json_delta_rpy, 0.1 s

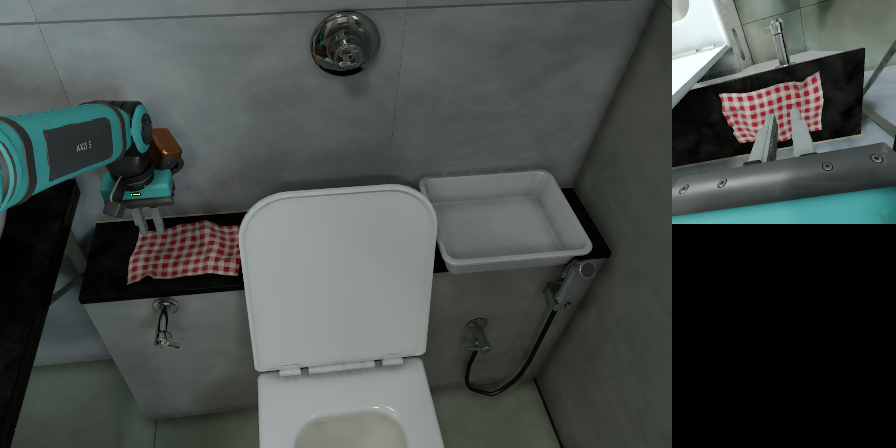R 695 -363 717, 0 0 -100, 37 93 0, 18. Camera -58 -315 1464, 59 -34 -73, -48 -87 2

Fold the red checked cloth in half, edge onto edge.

{"arm": {"position": {"x": 6.5, "y": 3.8, "z": -9.4}, "rotation": {"roll": -0.1, "pitch": 0.0, "yaw": -0.5}, "grip": 0.23}}
